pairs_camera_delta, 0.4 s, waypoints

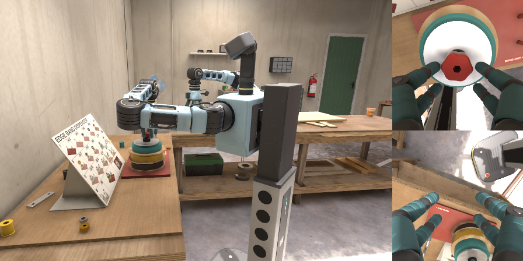R -10 -90 1305, -1 97 26, 51 23 -83, 50, tips 19 -33 131, 19 33 131, -19 32 131, -19 -33 131. L -221 13 1125, -1 97 25, 11 -25 96, 48, tips 19 32 131, 19 -32 131, -19 -32 131, -19 32 131. Base. Camera 1322, 2 -97 -26

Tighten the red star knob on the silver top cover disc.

R: position x=+0 y=+0 z=+0 grip=-1 thumb thumb_x=+0 thumb_y=+0 thumb_z=+0 index index_x=+0 index_y=+0 index_z=+0 middle middle_x=+0 middle_y=+0 middle_z=+0 ring ring_x=+0 ring_y=+0 ring_z=+0 | L: position x=-7 y=-5 z=+16 rotation rx=+0.9 ry=-56.9 rz=-15.1 grip=+1 thumb thumb_x=+0 thumb_y=+0 thumb_z=+0 index index_x=+0 index_y=+0 index_z=+0 middle middle_x=+0 middle_y=+0 middle_z=+0 ring ring_x=+0 ring_y=+0 ring_z=+0 | base forward=+0 left=+0 turn_left=+0.0
